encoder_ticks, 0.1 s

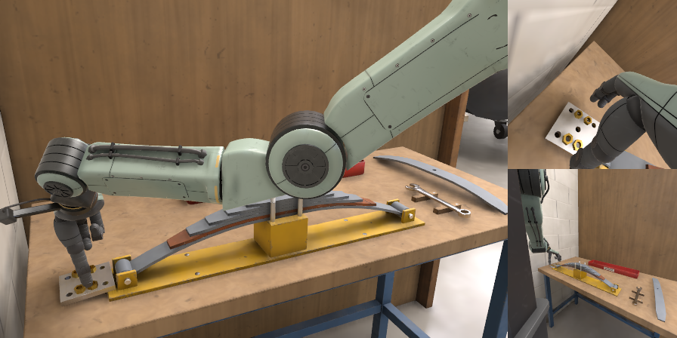R joints -28 44 47 -36 -76 62, 760 238 60, -3 -9 -100, 85 -52 2, 102, tips 20 -4 149, 31 117 150, 9 117 150, -13 49 80. Torso joints 734. Base. Camera 85 653 516, 53 -77 -35, -82 -57 0
1727,2545,2584,1638,1179,2755,102,20,-4,149,31,117,150,9,117,150,-13,49,80,734,0,0,2048

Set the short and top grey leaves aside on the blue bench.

1733,2518,2691,1649,1115,2702,87,20,5,149,31,108,150,9,108,150,-13,49,80,734,0,0,2048
